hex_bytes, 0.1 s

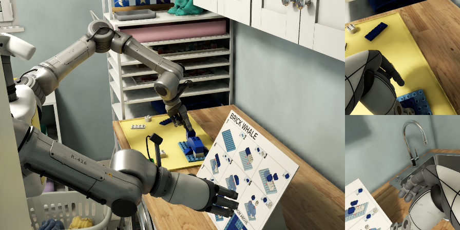R 88 552 901, 53 57 63, 76 0 -65, 49, tips 13 18 134, 25 83 135, 7 84 136, -11 84 131. L 40 726 1704, 46 86 -22, 23 -36 -90, 31, tips 13 -17 134, 16 -80 136, 7 -47 80, -11 -43 71. Base. Camera 796, -1 36 93, 100 4 0

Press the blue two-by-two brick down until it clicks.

8018028058008008008668008008008008008008008008008008008008208197C6800800800D94800800800800800800800800800800800800800800800
